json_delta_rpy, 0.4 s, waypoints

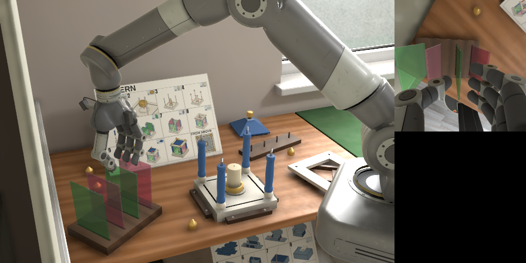R 696 59 188, -1 -7 -100, -14 -99 7, 30, tips 0 -28 176, 30 25 178, 0 25 178, -30 26 178. Base. Camera 22 922 793, 41 -80 -44, -89 -45 -1

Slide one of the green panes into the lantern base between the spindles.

{"arm": {"position": {"x": -0.7, "y": -3.2, "z": -25.8}, "grip": 0.11, "thumb": {"thumb_x": 0.0, "thumb_y": 6.5, "thumb_z": 0.0}, "index": {"index_x": 0.0, "index_y": -6.8, "index_z": 0.0}, "middle": {"middle_x": 0.0, "middle_y": -6.6, "middle_z": 0.0}, "ring": {"ring_x": 0.0, "ring_y": -6.8, "ring_z": 0.0}}}
